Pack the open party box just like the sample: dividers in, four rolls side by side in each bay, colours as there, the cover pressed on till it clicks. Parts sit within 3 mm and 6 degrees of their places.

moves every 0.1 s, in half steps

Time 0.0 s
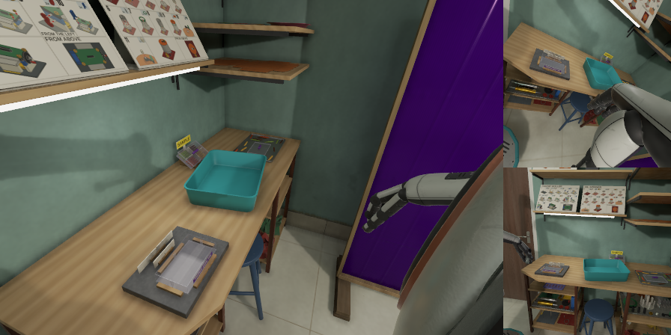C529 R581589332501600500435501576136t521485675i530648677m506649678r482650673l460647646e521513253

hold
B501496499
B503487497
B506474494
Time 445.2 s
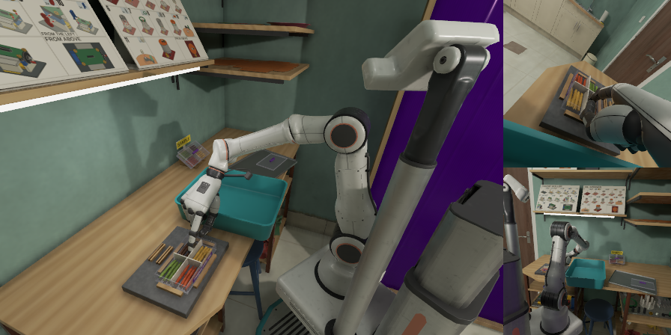C529 R464654405495600493449492414000t546611634i541657672m508557591r486554584l469553578e562552394

hold
hold
R502502498
Ri500498501
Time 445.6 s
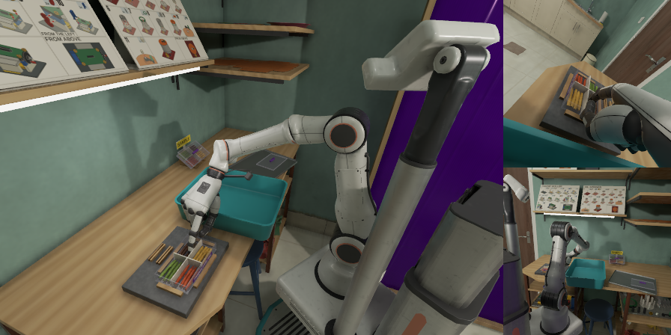C529 R464654405495600493449491415000t546611634i541657672m508557591r486554584l469553578e562552395

hold
Ri500497501
R502500500
hold
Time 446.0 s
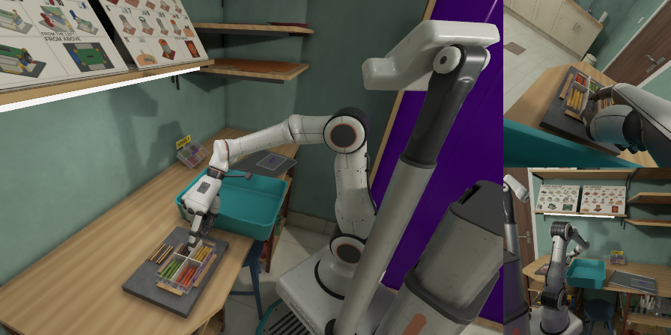C529 R464654405495600493449491415000t546611634i541656672m508557591r486554584l469553578e562552395

R504502503
R504498503
R502494502
R500486500i500497501
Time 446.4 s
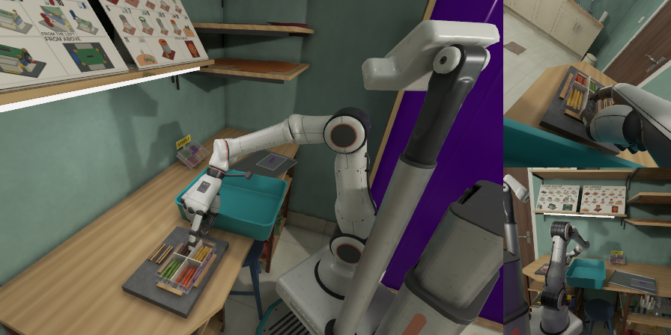C529 R464653406495600493449492414000t546611634i541655673m508557591r486554584l469553578e562552395

R498478500
R498468502i500501500
R500466502
R502478500
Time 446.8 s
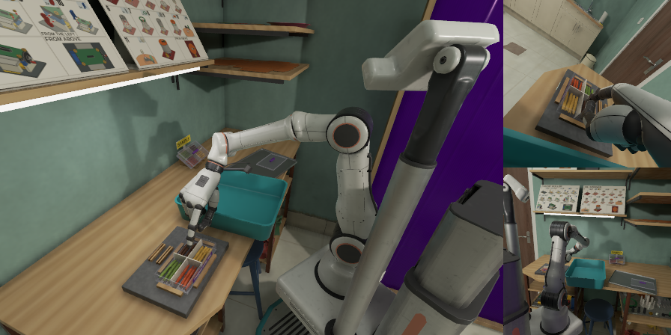C529 R463647406495600494449492414000t546611634i541656673m508557591r486554584l469553578e564552394

hold
R502498500
hold
R502498498
R496496489
R488492479
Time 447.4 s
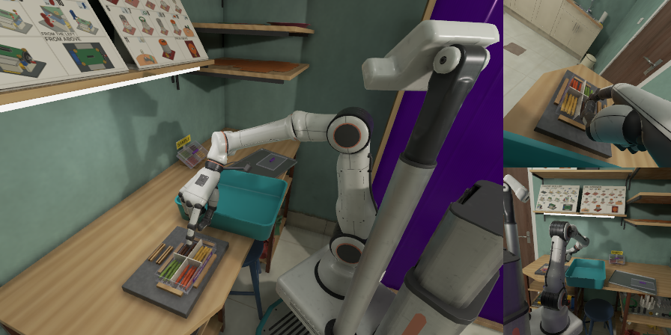C529 R463646405496600493449492414000t546611634i541656673m508557591r486554584l469553578e564552393

R477492463
R467496449500498500500
R462498444
R464498446500500500500
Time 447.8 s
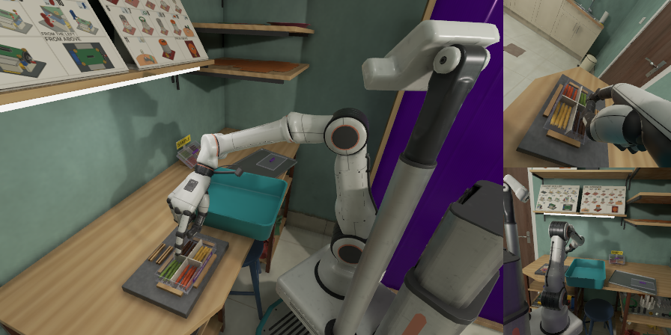C529 R456646395497600494450493414000t546611634i541656673m508557591r486554584l469553578e561552392

R474500458
R483504472
R494504487
hold
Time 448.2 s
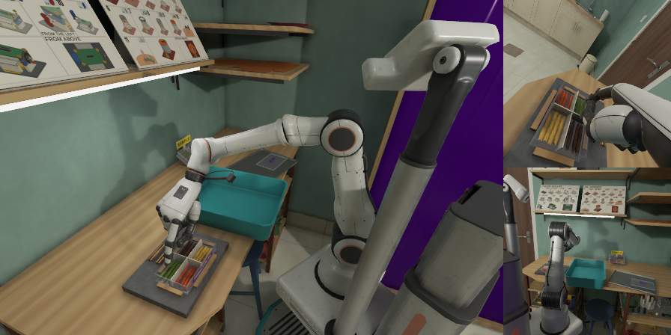C529 R451647388497600494449493414000t546611634i541656673m508557591r486554584l469553578e558553391

hold
R502496500
hold
hold
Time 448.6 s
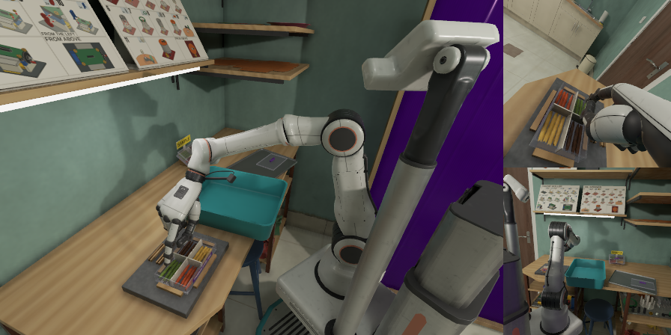C529 R451646388496600494449493414000t546611634i541656673m508557591r486554584l469553578e558553391

R506510501500500502500
R508522500
R508526500500500502500
R504522501
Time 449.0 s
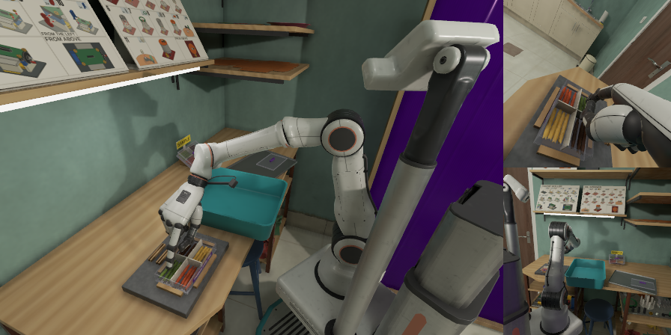C529 R452651388495600493449492414000t546611634i541656673m508557591r486554584l469553578e558553391

R502514500
R502510500
R502506500
R502506500
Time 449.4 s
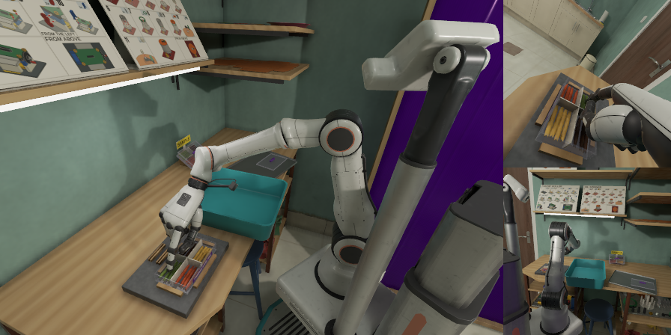C529 R452653388495600493449492414000t546611634i541656673m508557591r486554584l469553578e557553392

hold
hold
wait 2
R504500503i500500499
hold
